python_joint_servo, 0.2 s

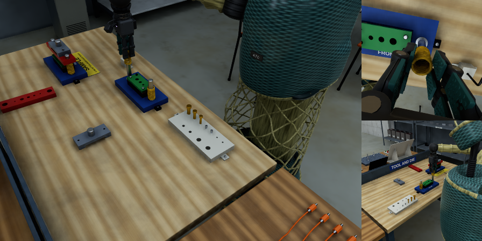R joints 106 76 85 124 -80 -97 60, 567 -383 983, 0 0 -100, -19 -98 0, 28. Torso joints 561. Base. Camera 1162 624 1632, -50 -56 -67, -75 66 1
arm.servo_j([1.856, 1.322, 1.487, 2.167, -1.402, -1.694, 1.040])
arm.gripper.move(0.028)
torso.move(0.561)
base.move(0.000, 0.000, 0.000)

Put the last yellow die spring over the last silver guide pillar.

arm.servo_j([1.836, 1.329, 1.461, 2.179, -1.433, -1.658, 1.040])
arm.gripper.move(0.000)
